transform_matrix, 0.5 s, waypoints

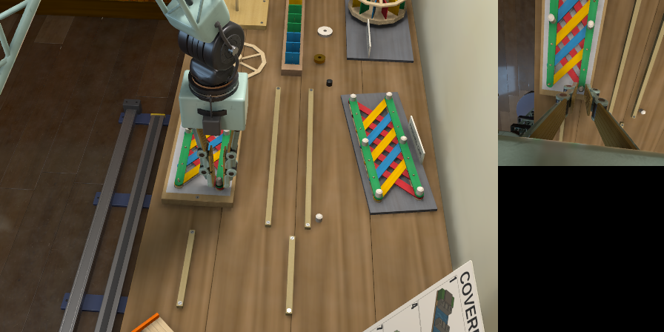R 412 551 59, 0 0 -100, 100 0 0, 20. Camera 554 -377 1079, -6 68 -73, 100 8 0
matrix: -0.005 1.000 0.000 0.412 1.000 0.005 0.001 0.551 0.001 0.000 -1.000 0.059; gripper: 0.020

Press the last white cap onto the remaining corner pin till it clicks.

matrix: 0.020 1.000 0.000 0.416 1.000 -0.020 0.000 0.550 0.000 0.000 -1.000 0.075; gripper: 0.026
